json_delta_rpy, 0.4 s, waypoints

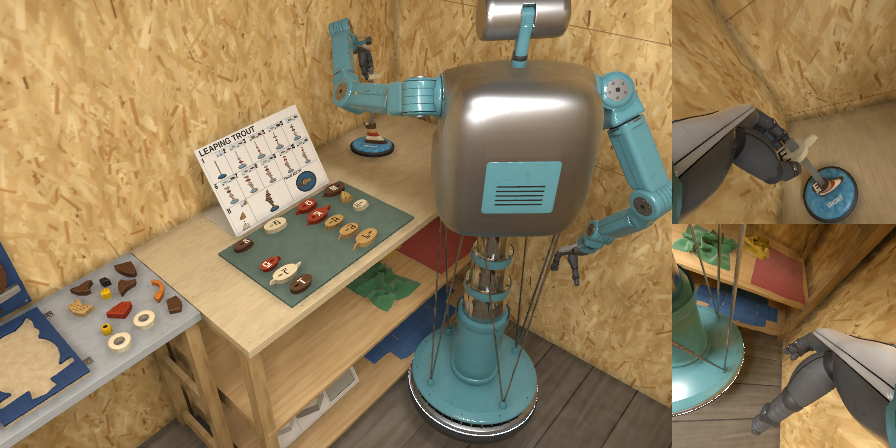R 100 -281 638, -28 3 -96, 91 34 -25, 96, tips 15 -12 123, 21 106 124, 4 106 125. L 597 381 1161, -6 -24 -97, -97 23 0, 27, tips 15 -26 124, 21 -68 126, 4 -67 126. Base. Camera -1324 355 1950, 79 7 -61, 5 -100 -5

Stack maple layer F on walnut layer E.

{"right": {"position": {"x": -0.1, "y": 0.0, "z": 0.0}, "thumb": {"thumb_x": -0.1, "thumb_y": 0.1, "thumb_z": 0.0}}, "left": {"position": {"x": -0.5, "y": 0.1, "z": -126.4}, "rotation": {"roll": -1.0, "pitch": 0.2, "yaw": 0.0}, "grip": 0.13, "thumb": {"thumb_x": 0.0, "thumb_y": -4.0, "thumb_z": -1.0}, "index": {"index_x": -0.3, "index_y": 3.4, "index_z": -1.5}, "middle": {"middle_x": 0.1, "middle_y": 1.3, "middle_z": -0.4}}, "base": {"forward": -0.1, "left": 0.1, "turn_left": 0.0}}
